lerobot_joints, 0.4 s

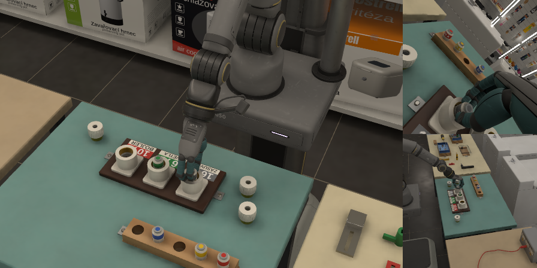R joints -1 -1 -1 132 -2 12 2, 454 16 915, 0 0 -100, 100 0 0, 14, tips 13 25 104, 18 51 104, 3 52 105. Torso joints 499. Base. Camera 1153 365 1775, -65 -31 -69, -43 90 0
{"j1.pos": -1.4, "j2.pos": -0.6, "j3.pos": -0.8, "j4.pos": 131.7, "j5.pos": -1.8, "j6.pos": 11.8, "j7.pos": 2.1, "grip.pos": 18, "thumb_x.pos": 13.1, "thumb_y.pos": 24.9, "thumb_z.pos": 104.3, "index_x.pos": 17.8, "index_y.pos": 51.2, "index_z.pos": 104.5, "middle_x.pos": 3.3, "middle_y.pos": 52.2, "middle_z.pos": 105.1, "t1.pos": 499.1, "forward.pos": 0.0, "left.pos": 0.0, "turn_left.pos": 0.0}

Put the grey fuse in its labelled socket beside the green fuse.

{"j1.pos": -1.4, "j2.pos": -0.3, "j3.pos": -0.8, "j4.pos": 131.9, "j5.pos": -1.9, "j6.pos": 11.5, "j7.pos": 2.3, "grip.pos": 16, "thumb_x.pos": 13.0, "thumb_y.pos": 23.8, "thumb_z.pos": 104.3, "index_x.pos": 17.7, "index_y.pos": 52.3, "index_z.pos": 104.6, "middle_x.pos": 3.3, "middle_y.pos": 53.1, "middle_z.pos": 105.0, "t1.pos": 499.1, "forward.pos": 0.1, "left.pos": 0.0, "turn_left.pos": 0.0}
